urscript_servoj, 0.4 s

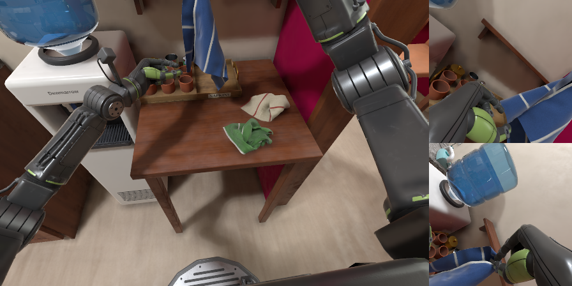R joints 87 18 -43 82 49 -74 -5, 644 -55 411, 58 -1 -81, 58 70 41, 0, tips 12 40 123, 17 51 124, 7 45 63, -10 43 56, -22 42 51. L joints 46 28 -42 92 46 -28 89, 634 27 207, 25 -95 -17, -97 -25 1, 11, tips 15 -28 124, 15 -64 125, 6 -44 74, -10 -40 66, -22 -39 59. Torso joints 373. Base. Head -8 52. Camera 98 -10 534, 61 -9 -79, -14 -99 0
servoj([1.5241, 0.3198, -0.7546, 1.4315, 0.8608, -1.2913, -0.0826]) # right
rq_move(255) # right
set_thumb([0.012, 0.040, 0.123]) # right
set_index([0.017, 0.051, 0.124]) # right
set_middle([0.007, 0.045, 0.063]) # right
set_ring([-0.010, 0.043, 0.056]) # right
set_little([-0.022, 0.042, 0.051]) # right
servoj([0.8087, 0.4926, -0.7414, 1.6010, 0.8025, -0.4818, 1.5491]) # left
rq_move(226) # left
set_thumb([0.015, -0.028, 0.124]) # left
set_index([0.015, -0.064, 0.125]) # left
set_middle([0.006, -0.044, 0.074]) # left
set_ring([-0.010, -0.040, 0.066]) # left
set_little([-0.022, -0.039, 0.059]) # left
set_torso([0.373])
set_base([0.000, 0.000, 0.0000])
set_head([-0.1403, 0.9078])

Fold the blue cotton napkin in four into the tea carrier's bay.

set_thumb([0.017, 0.053, 0.119]) # right
set_index([0.019, 0.040, 0.120]) # right
set_ring([-0.011, 0.043, 0.056]) # right
set_little([-0.022, 0.042, 0.052]) # right
servoj([0.8113, 0.4177, -0.7350, 1.5664, 0.7347, -0.5006, 1.5638]) # left
rq_move(221) # left
set_thumb([0.015, -0.027, 0.125]) # left
set_index([0.016, -0.065, 0.126]) # left
set_ring([-0.010, -0.041, 0.066]) # left
set_little([-0.021, -0.039, 0.060]) # left
set_head([-0.1416, 0.9068])
